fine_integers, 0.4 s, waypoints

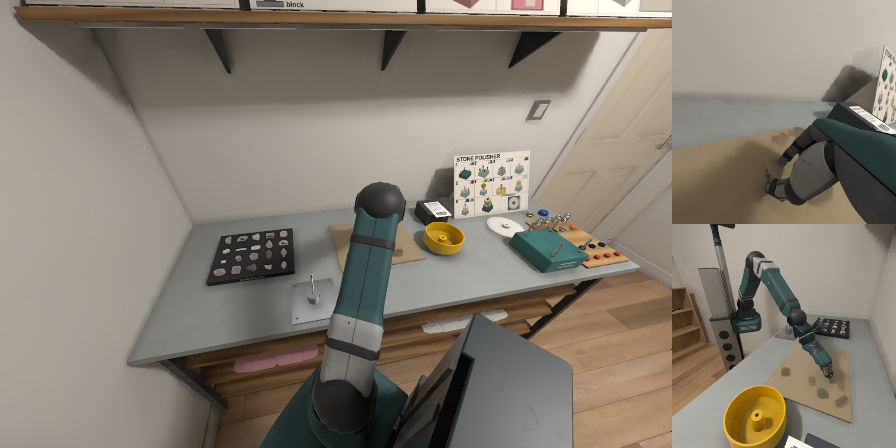R 348 -617 787, 33 -1 -95, -2 -100 0, 12, tips 15 27 125, 15 64 126, 7 44 71. Base. Head -51 39. Camera -6 106 1443, 49 -60 -63, -78 -63 0
34771,-61652,78707,30944,-246,5202,1195,1489,2675,12458,1500,6354,12610,652,4385,7116,0,0,0,-8915,6805

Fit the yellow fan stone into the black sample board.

34881,-61792,78710,31320,2899,2675,0,1491,2956,12460,1510,5997,12531,644,4376,7138,-1,-2,0,-8897,6809
